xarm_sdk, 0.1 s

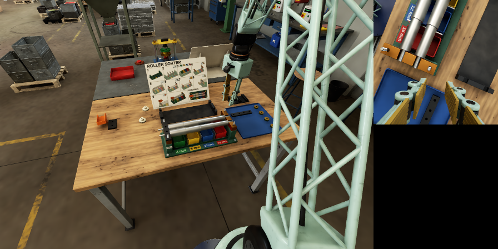R 737 -242 177, -1 2 -100, 96 27 0, 41. Base. Head -15 45. Camera 58 189 738, 68 -18 -71, -26 -97 0
arm.set_servo_cartesian([737.5, -242.5, 177.2, -179.8, -1.1, 105.4])
arm.set_gripper_position(200)
base.move(0.0, 0.0, 0.0)
head.move(-14.9, 45.0)

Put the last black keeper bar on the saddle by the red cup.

arm.set_servo_cartesian([753.3, -283.9, 144.2, -179.8, 0.0, 97.9])
base.move(-0.1, 0.0, 0.0)
head.move(-15.0, 45.0)
